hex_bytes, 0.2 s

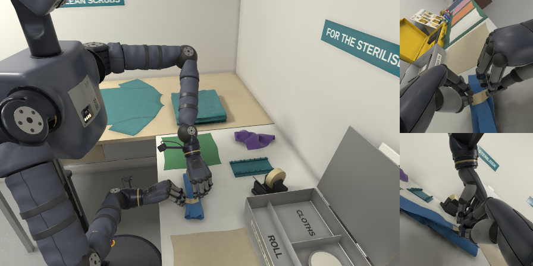R -74 715 655, 76 64 12, 63 -77 11, 0, tips 15 40 126, 21 49 125, 4 48 126, -13 47 122, -28 49 110. L -22 710 663, 4 99 -13, -33 14 93, 0, tips 15 -43 124, 21 -54 125, 4 -52 125, -13 -51 122, -28 -53 109. Base. Camera 1611, -1 56 83, 100 1 0

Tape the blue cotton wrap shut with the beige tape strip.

8017F4807800800800FFF800800800800800800800800800800800800800800800800800800800800800FFF800800800800800800800800800800800800800800800800800800
